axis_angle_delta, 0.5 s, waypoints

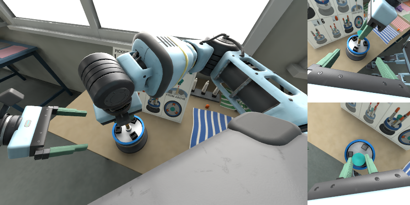R 407 -19 966, 26 0 -97, 0 -100 0, 36. L 411 107 989, -1 -78 -62, -100 2 0, 108. Base. Head -25 50. Camera 193 -32 1279, 58 -27 -77, -42 -91 0

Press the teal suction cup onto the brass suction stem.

right position: -0.1 0.0 -0.7; gripper: 3.0
left position: 0.0 0.0 0.0
base: 0.0 0.0 0.0
head: 0.1 0.1
